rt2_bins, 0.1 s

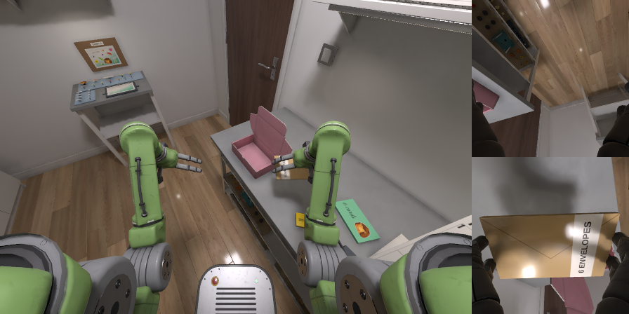R 484 -242 162, 34 0 -94, 0 100 0, 126, tips 18 -88 137, 18 88 137, -18 88 137, -18 -88 137. L 485 244 161, 34 0 -94, 0 100 0, 126, tips 19 99 128, 18 -103 129, -18 -101 129, -18 103 129. Base. Head 0 50. Camera 109 0 674, 64 0 -77, 0 -100 0

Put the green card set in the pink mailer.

0 128 128 128 128 128 128 0 128 128 128 128 128 128 128 128 128 128 128 128 128 128 128 128 128 128 0 128 128 128 128 128 128 128 128 128 128 128 128 128 128 128 128 128
